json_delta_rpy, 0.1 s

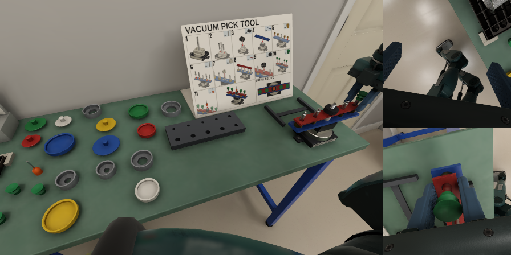R 381 -629 105, -1 1 -100, -100 -3 1, 29. L 252 479 217, 1 1 -100, 70 -71 0, 110. Base. Head -18 45. Camera 107 -25 452, 67 -22 -71, -31 -95 0

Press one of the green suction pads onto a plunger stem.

{"right": {"position": {"x": -1.3, "y": -0.6, "z": 0.0}, "rotation": {"roll": 0.0, "pitch": 0.0, "yaw": -0.5}, "grip": 0.00}}
